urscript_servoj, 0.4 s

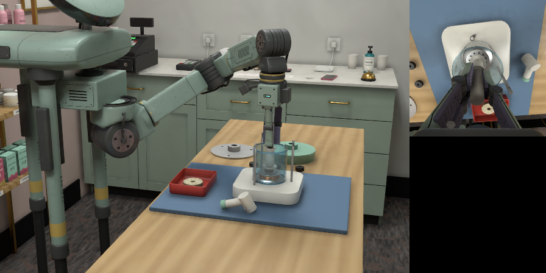R joints -48 115 68 95 63 107 131, 682 -42 161, 1 1 -100, -12 -99 -1, 13. Torso joints 602. Base. Camera 879 -1408 564, -25 93 -28, 96 26 0
servoj([-0.8460, 2.0083, 1.1936, 1.6570, 1.0914, 1.8751, 2.2898])
rq_move(226)
set_torso([0.602])
set_base([0.000, 0.000, 0.0000])

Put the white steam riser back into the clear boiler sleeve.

servoj([-0.8468, 2.0068, 1.1942, 1.6586, 1.0919, 1.8738, 2.2891])
rq_move(192)
